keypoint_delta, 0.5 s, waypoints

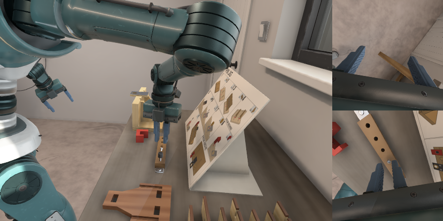R 1 337 601, 1 100 -1, 95 -1 -32, 18. L -495 379 974, 24 87 44, 80 -43 42, 88. Base. Camera 1240, 2 37 93, 100 -5 0

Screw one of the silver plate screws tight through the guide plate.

R502527497498499499499499501 L500500500 B500500500
